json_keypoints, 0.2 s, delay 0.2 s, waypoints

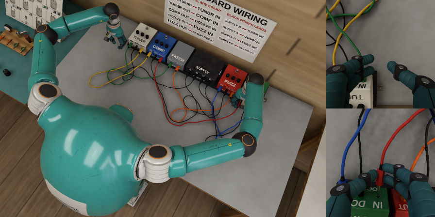R 556 -418 877, 0 -1 -100, -16 99 0, 7, tips 0 -13 145, 12 11 146, -12 11 147. L 535 280 919, 1 1 -100, 2 100 1, 22, tips 0 20 146, 12 -19 147, -12 -19 146. Base. Camera -140 -320 2087, 37 16 -91, 49 -87 4
{"right": {"points": [555.9, -417.1, 997.4, 557.8, -431.0, 877.4, 553.5, -404.4, 877.3], "thumb": [0.0, -13.0, 145.1], "index": [11.5, 11.0, 146.5], "middle": [-11.5, 11.1, 146.8]}, "left": {"points": [534.0, 278.9, 1039.0, 535.1, 301.4, 919.3, 534.1, 259.5, 918.7], "thumb": [0.0, 20.1, 145.6], "index": [11.5, -19.2, 146.7], "middle": [-11.5, -18.6, 146.5]}, "base": [0.0, 0.0, 0.000]}

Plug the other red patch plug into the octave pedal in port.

{"right": {"points": [560.0, -416.8, 997.4, 561.7, -427.4, 877.4, 558.5, -407.6, 877.3], "thumb": [0.0, 0.4, 139.7], "index": [11.5, 0.9, 142.4], "middle": [-11.5, -0.1, 142.5]}, "left": {"points": [535.1, 279.1, 1039.9, 535.7, 300.1, 920.0, 534.8, 259.4, 919.8], "thumb": [0.0, 19.4, 145.2], "index": [11.5, -19.3, 146.6], "middle": [-11.5, -18.4, 146.4]}, "base": [-0.6, 0.0, 0.000]}
